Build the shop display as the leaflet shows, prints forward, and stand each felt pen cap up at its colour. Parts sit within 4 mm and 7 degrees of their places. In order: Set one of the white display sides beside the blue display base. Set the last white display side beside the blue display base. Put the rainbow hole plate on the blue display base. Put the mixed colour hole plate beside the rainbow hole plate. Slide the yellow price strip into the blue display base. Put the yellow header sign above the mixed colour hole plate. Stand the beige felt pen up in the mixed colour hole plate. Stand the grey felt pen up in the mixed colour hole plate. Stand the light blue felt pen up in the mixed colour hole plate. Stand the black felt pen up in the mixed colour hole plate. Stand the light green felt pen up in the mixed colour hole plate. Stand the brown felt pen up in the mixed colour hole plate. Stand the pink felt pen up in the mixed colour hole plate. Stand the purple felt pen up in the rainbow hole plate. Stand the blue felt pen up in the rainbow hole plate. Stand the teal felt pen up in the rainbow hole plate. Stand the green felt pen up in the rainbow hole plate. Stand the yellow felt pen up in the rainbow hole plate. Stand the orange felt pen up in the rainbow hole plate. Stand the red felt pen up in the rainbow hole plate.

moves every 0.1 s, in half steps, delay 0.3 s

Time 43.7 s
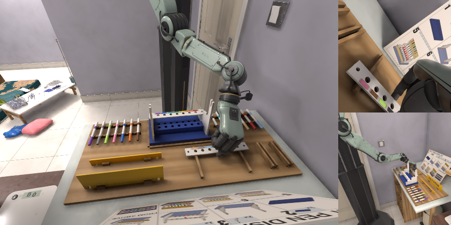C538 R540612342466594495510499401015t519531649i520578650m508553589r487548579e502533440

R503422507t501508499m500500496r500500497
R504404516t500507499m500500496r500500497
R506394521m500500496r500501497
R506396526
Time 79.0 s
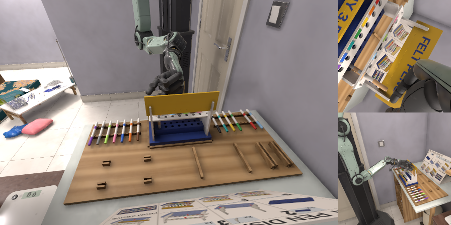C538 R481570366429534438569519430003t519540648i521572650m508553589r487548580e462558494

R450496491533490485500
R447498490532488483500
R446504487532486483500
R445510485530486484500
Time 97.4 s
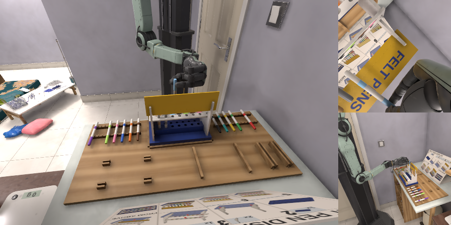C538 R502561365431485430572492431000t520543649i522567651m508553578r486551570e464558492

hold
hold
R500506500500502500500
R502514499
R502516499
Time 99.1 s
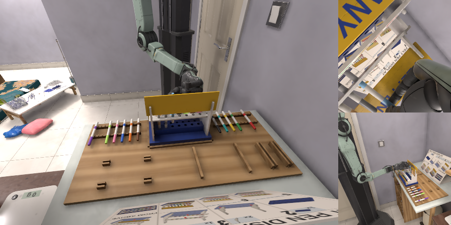C538 R501575365430483430572491431000t520543649i522567651m508553578r486551570e466558489

R500510500
Rt500499500i500501500
Rt500499500i500501500
Rt500497500i499503500
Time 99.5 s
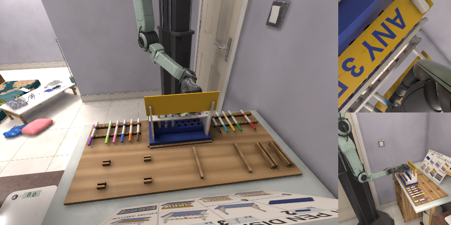C538 R501581365430483430572491431000t519541649i522569651m508553578r486551570e467558487

hold
Ri499504500m500500502r500499502
Rt500501500m500498505r500498506
Ri500501500m500498505r500499506
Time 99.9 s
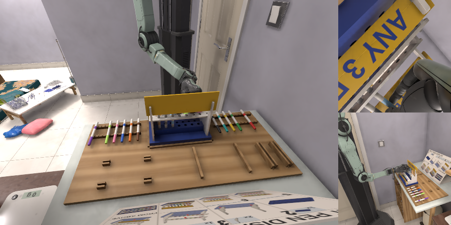C538 R501581365430483430572492431004t519539649i521571651m508553578r486551570e467558487

R512496510i500500499m500498505r501499506
R526490524502500499500m500499504r501499505
R541490529512498498500m500500503
R553494527521494494500m500500503
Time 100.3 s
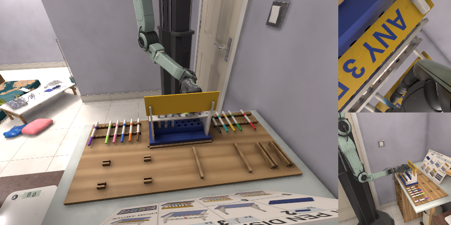C538 R502581366430483430572492431003t519540649i521573651m508551583r486549576e467558488

R555500520529490491500
R550506513532488490500m500501502
R546506508532488490500m500501502
R543506507532490490500
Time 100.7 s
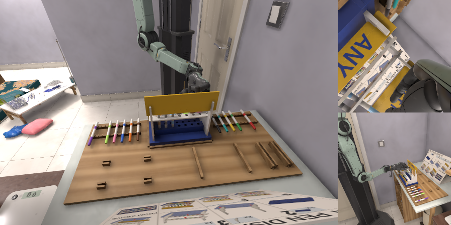C538 R513580371433496426574499433003t519540649i521573650m508551587r487548579e466558490

R543506507534488487500m500501501
R541508508534488487500
R539508507532486490500
R538508505532486488500
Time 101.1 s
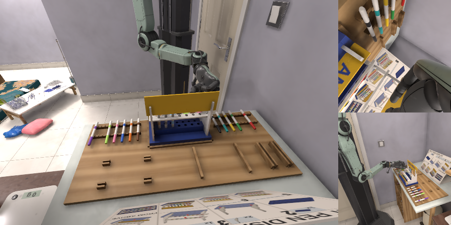C538 R523583373440520422580509441003t519540649i521573650m508552589r487548579e467558489

R537506503532486488500
R535508502532486488500
R532510500532486488500
R530510499532484488500
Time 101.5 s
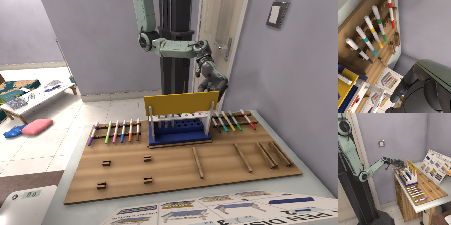C538 R532585375451543424587515452003t519540649i521573650m508552589r487548579e470557487

R527510498532484488500
R526512496532484488500
R524514495532484488500
R521514494531482486500
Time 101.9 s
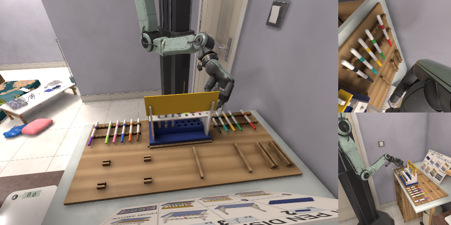C538 R540588375464564432593517467003t519540649i521573650m508552589r487548579e473557482

R519516493531482486500
R515518490529482487500
R510520488529482487500
R504522488532484488500
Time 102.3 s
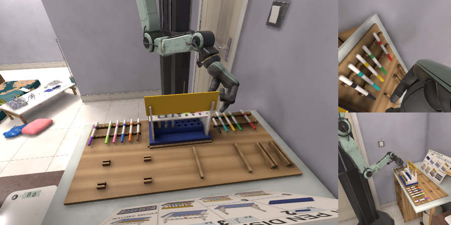C538 R545593374478581445598515483003t519540649i521573650m508552589r487548579e477555474

R499526485530484489500
R494530485527484487500
R493536488521488488500
R495540493512492493500
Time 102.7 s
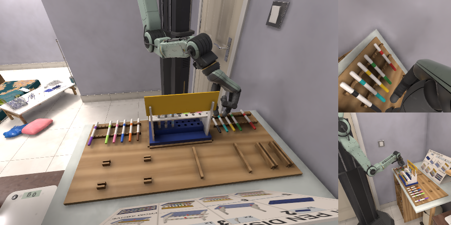C538 R547598372492592462600508499003t519540649i521573650m508552589r487548579e479552463

R497532499506496498500
R498512501
hold
hold
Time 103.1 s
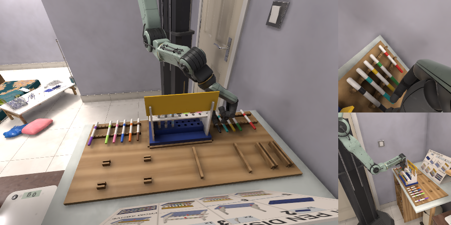C538 R547606371500596472600502506003t519540649i521573650m508552589r487548579e479550457

R498514501
R500528500
R500530500
R500520500
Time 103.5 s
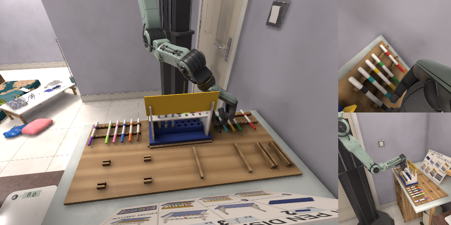C538 R547607371500596472600502506003t519540649i521573650m508552589r487548579e479550457

R500512500
hold
hold
R500500500t500503500i500499500
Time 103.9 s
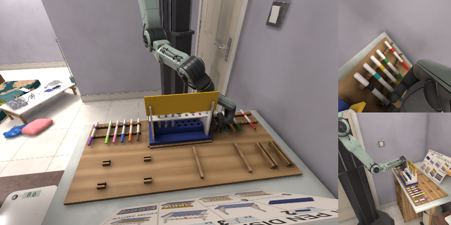C538 R547612371500596473600502506003t519540649i521573650m508552589r487548579e479549457

Rt500506500i500496500
hold
Rt500506500i500496500
Rt500503499i500498499
Rt501506498i501494498m500500497r500501498
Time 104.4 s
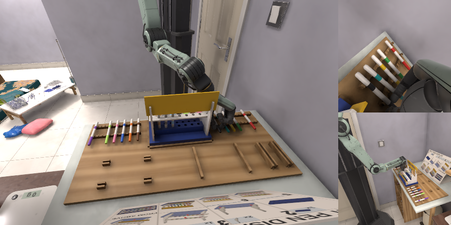C538 R547612371500596472600502506000t519543649i521571650m508552589r487548579e479549457

R500496500m500500496r500500496
R501476502t501507498i501492498
R502456506496502501500m500500496r500500496
R505452513487508505500i501493498m500500496r500500497
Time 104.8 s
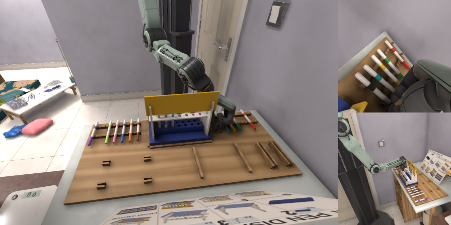C538 R547612371500596472600502506000t519545649i521570650m508553587r487549578e479549457

R510456522476512509500m500500496r500500497
R509464524469514510500m500500496r500501497
R505470524467514508500
R497474520467514508500m500500497r500501498
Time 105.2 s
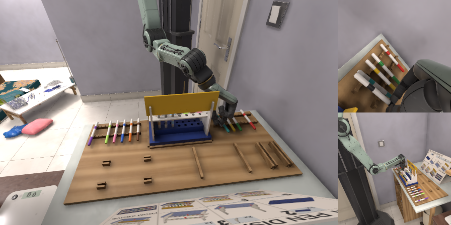C538 R547604372496594466600505502000t519545649i521570650m508553583r487548574e478552464

R493474515465516509500m500501498r500501498
R488476513465516509500
R483476513465514509500
R482476513465512509500
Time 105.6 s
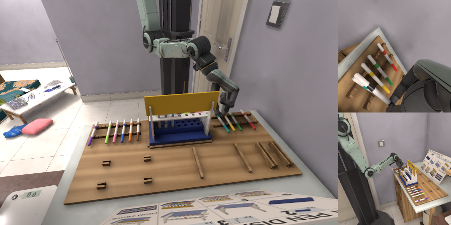C538 R547596376485582445599510489000t519545649i521569650m508553579r487550571e474556477

R480476514465512509500
R477476513465512509500
R476474511464512507500
R473474508464510507500
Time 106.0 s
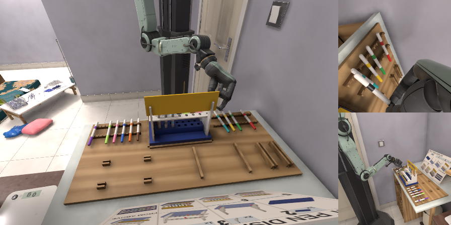C538 R543590378474564428596512475000t519545649i521569650m508554578r487550569e469557487

R469474508462510508500
R465472503462508506500
R461472498462506506500
R456474491464506505500
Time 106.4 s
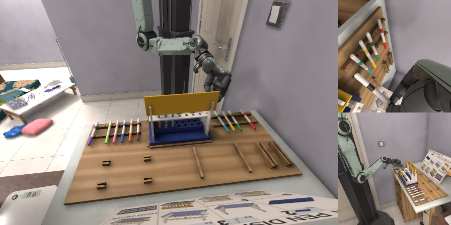C538 R536582380463538415593508464000t519545649i521569650m508554578r487550569e463558493

R454476486465504505500
R455476483468502506500
R454476481470502505500
R453478477472502506500
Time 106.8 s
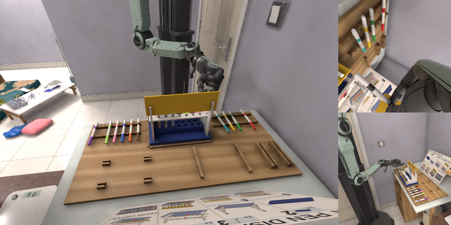C538 R528576379460516410591501459000t519545649i521570650m508554578r487550569e457558498

R454478475474500506500
R458480473477500507500
R460478473477502507500
R461480472479502506500
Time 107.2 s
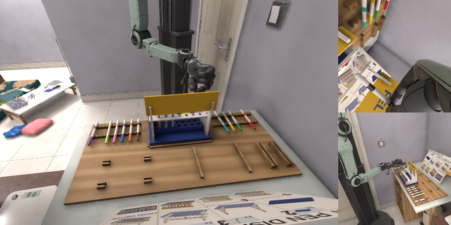C538 R518569374459495409591495459000t519545649i521569650m508554578r487550569e455557501

R464486473481502505500
R473502480487502505500
R488518490491500504500
R496518495
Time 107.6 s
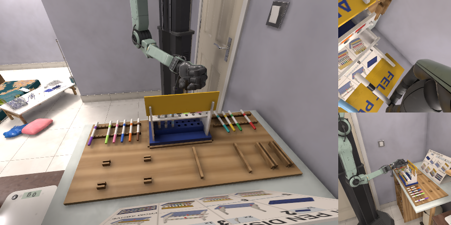C538 R510564368459479411591493460000t519545649i521569650m508554578r487550569e457558501

R499508498
hold
hold
R499502503
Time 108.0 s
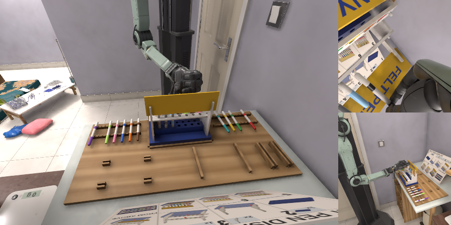C538 R507567366460472413592492460000t519545649i521569650m508554578r487550569e458558500

R497504503
R498508501
R500510500
R500510500
R500512500
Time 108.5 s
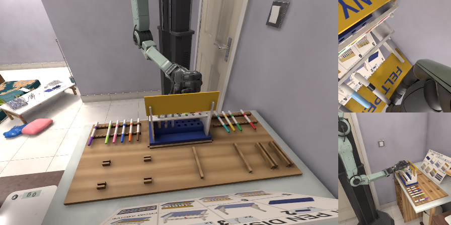C538 R507567367460473413591492460000t519545649i521569650m508554578r487550569e458558500

R500510500
R500508500
R500506500502500499500
hold
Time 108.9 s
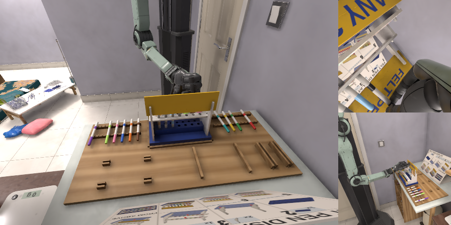C538 R507570366460473413591492460000t519545649i521569650m508554578r487550569e458558499

hold
R500526500
R498552501
R500556500
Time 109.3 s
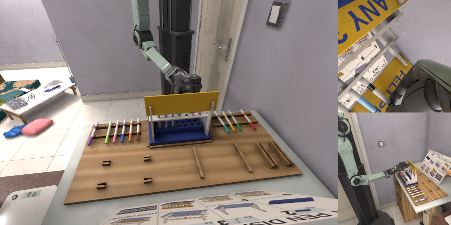C538 R507571366460473412591492460000t519545649i521569650m508554578r487550569e458558499

R500548500t501505499i501495499
R500536500t500502500i500498500
R500522500t500499500i500501500
R500510500
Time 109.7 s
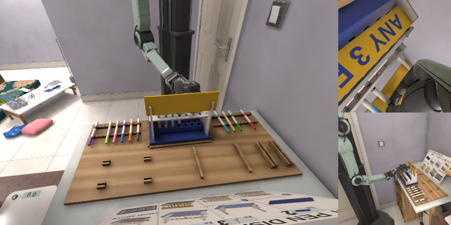C538 R507581366460473413591492460000t519545649i521570650m508554578r487550569e461558495

R500504500500500500500i500501499
R500500500t500499500i500501500
Rt500497500i499503500
hold
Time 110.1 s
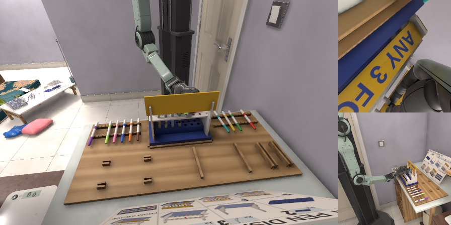C538 R507585367460473413591492460000t519543649i521571650m508554578r487550569e462558494

Ri500501500
Ri500499500
hold
hold
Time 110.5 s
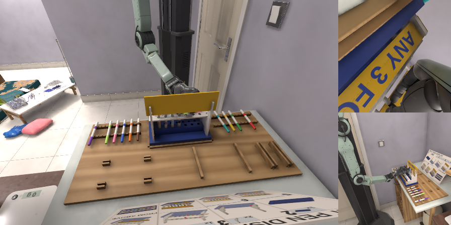C538 R507585367460473413591492460003t519541649i521573650m508554578r487550569e462558494

hold
R506494517500502500500
R513486534502504499500
R507486534508506499500t500499500m500500502r500499504
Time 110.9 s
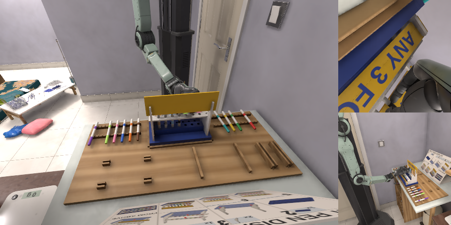C538 R507585367460473413591492460003t519541649i521572650m508554578r487550569e461558494

R499488524514510497500r500499506
R493494515518512495500m500497506r500499507
R491498510522512496500m500499505r500499506
R490498506525512497500m500500503
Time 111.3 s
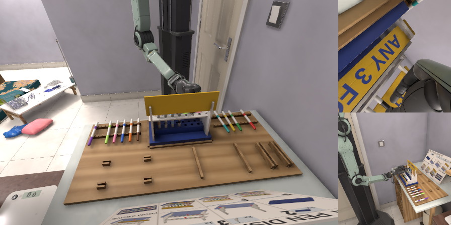C538 R508583373455479413589493455004t519540649i521572650m508554579r487549573e458558499

R490496502524510495500m500500503r500500503
R487496501524510495500m499500503
R485494501524510495500
R485494499524508495500m500500503
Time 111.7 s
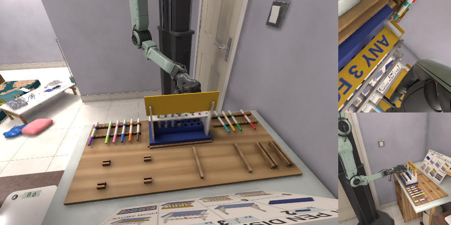C538 R505583374448493415585499448003t519540649i521572650m508552584r487548579e455557501

R483492496526508494500m500500503
R479492495526506494500
R477492496528506496500
R473492496528506496500
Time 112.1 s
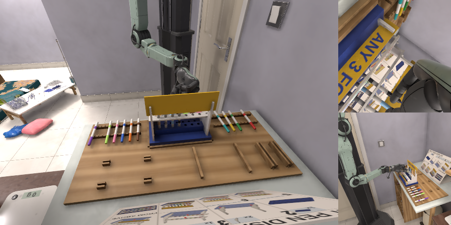C538 R502582375442510419582506443003t519540649i521572650m508552588r487549580e455557502

R472490494529504493500
R466490494529502493500
R461488493531500492500
R455486494531498490500
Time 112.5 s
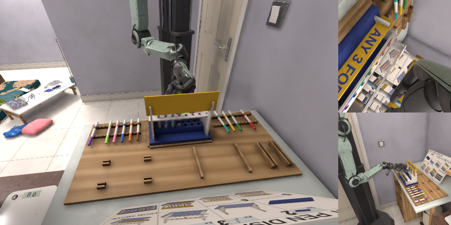C538 R496581374440528425580515442003t519540649i521572650m508552589r487549580e456558502

R452486493532496490500
R448488492532494488500
R444490489534492487500
R440494484534492487500
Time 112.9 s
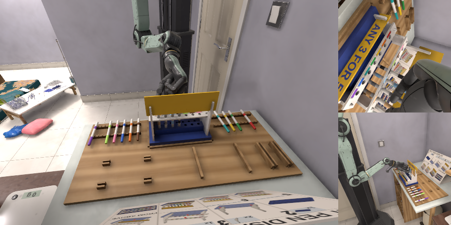C538 R487580373443549434582523447003t519540649i521572650m508552589r487549580e459558499

R437502481533490485500
R435510480533488485500
R433516476533488485500
R433522470531488486500
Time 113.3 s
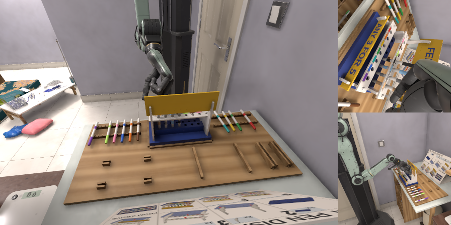C538 R475579371453569445587527459003t519540649i521572650m508552589r487549580e462558488

R433530466530486484500
R437536464528484485500
R439538463527486486500
R446534465525488486500
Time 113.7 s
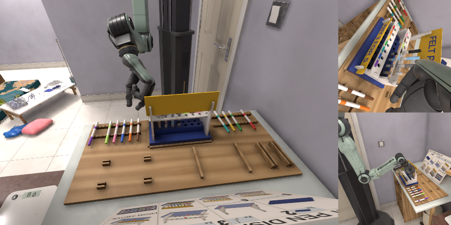C538 R461584365467585458594524475003t519540649i521572650m508552589r487549580e458555470

R452530469523488487500
R455530472519488488500
R457526476517490489500
R458524480517490489500
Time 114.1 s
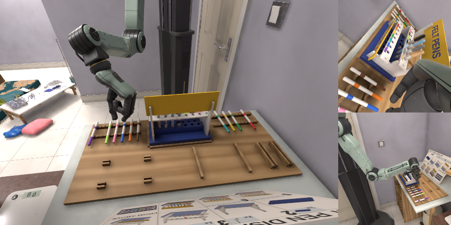C538 R449592358481595473598517490003t519540649i521572650m508552589r487549580e450548451

R463524482515492490500
R467524487514492491500
R472526494510492492500
R482530498507496495500
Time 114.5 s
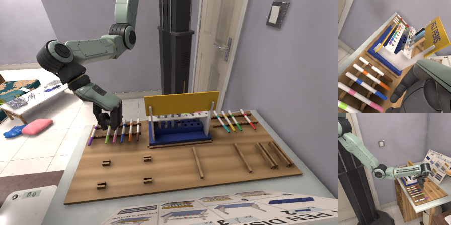C538 R440598353492599485600508501003t519540649i521572650m508552589r487549580e441538436

R492530501504498499500
R498518501
hold
hold
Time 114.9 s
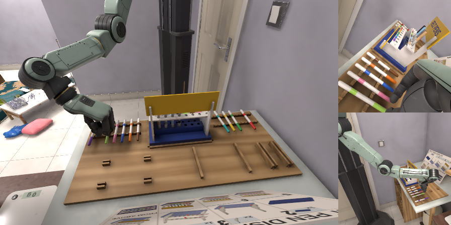C538 R436605353498600493600503505003t519540649i521572650m508552589r487549580e436530428

R501504502500498500500
R503510501501496502500
R502514499
R500518500
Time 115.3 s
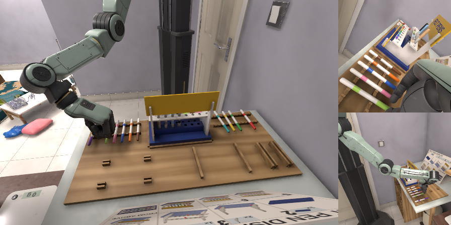C538 R436606353498600493600503506003t519540649i521572650m508552589r487549580e436530428

R500520500
R500518500
R500512500
R500506500
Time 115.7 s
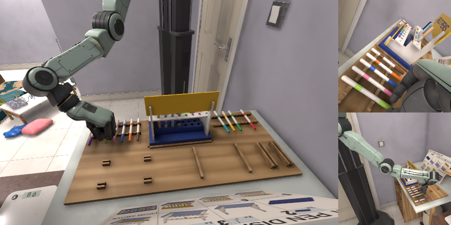C538 R436610353497600493600504508003t519540649i521572650m508552589r487549580e436528426

R500502500
hold
Rt500503500i500498500
Rt501507500i501495500
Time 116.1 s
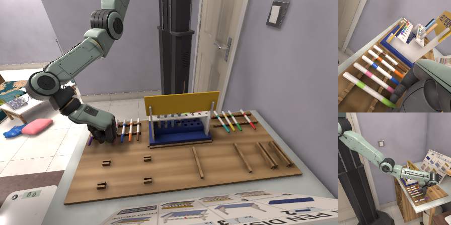C538 R436612352497600493600504508003t519540649i521572650m508552589r487549580e436528426

Ri501495500
Rt501506500i501494500
Rt500504498i500496498r500500499
Rt501507497i501492497m500500497r500500496
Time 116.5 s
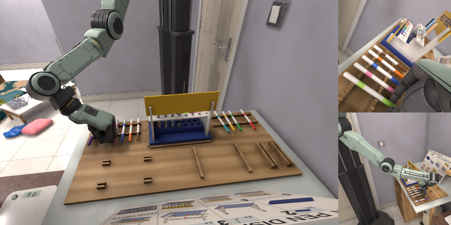C538 R436612353497600493600504508000t519543649i522570651m508552589r487549580e436528426

R500496500i501493497m500500496
R500480500t501509498i502491498r500500496
R502462499498502501500i501492498m500500496r500500497
R510458498494506502500m500500496r500500497
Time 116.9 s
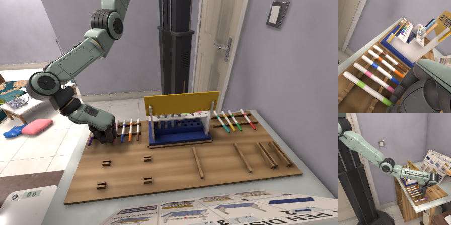C538 R436612353497600493600504508000t519544649i522569650m508552588r487549577e436528426

R519460499491508505500m500500496r500500497
R526464501488510509500m500500496r500501497
R531468503486512509500
R536468505485514510500m500501497r500501498
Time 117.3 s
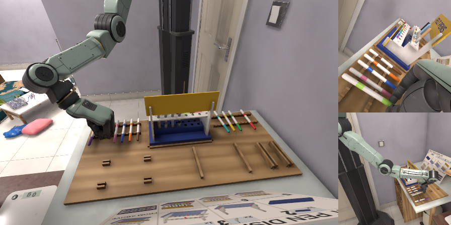C538 R437605352495599490600505504000t519545649i521569651m508552583r487549573e439534432

R540464508485516512500
R543460511483516513500
R546454513482516513500
R548446514482518513500m500500499r499501499
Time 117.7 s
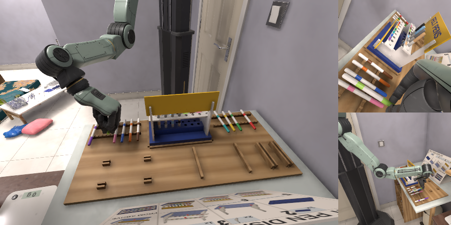C538 R444597353486597480599513494000t519545649i521569651m508553579r487550570e447544444

R550440517480518514500
R551434527475518514500
R550430535473516513500
R553430542470514511500
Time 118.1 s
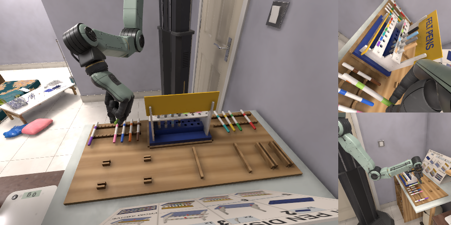C538 R453586355473592470595521478000t519545649i521569651m508553578r486551569e455551456

R556436545470512511500
R560450539468512510500
R565464529466512511500
R567476519466510511500
